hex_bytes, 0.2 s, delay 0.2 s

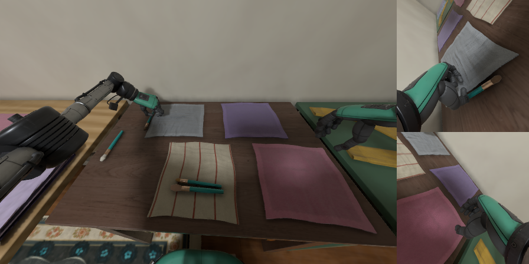R 360 292 245, 1 100 0, -30 0 95, 35, tips 15 22 124, 21 72 125, 4 72 125, -12 73 122, -28 75 109. L -229 413 527, 2 97 23, -100 1 4, 5, tips 17 -32 106, 18 -62 108, 6 -43 74, -10 -40 66, -22 -40 59. Base. Head 3 32. Camera 1197, -2 71 70, 100 3 0

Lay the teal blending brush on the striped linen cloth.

800800800800800800A0E8008008008008008008008008008008008008008008008278688637F482278EFEC8017F48018048157FF800800800800800800800800800800800800800800
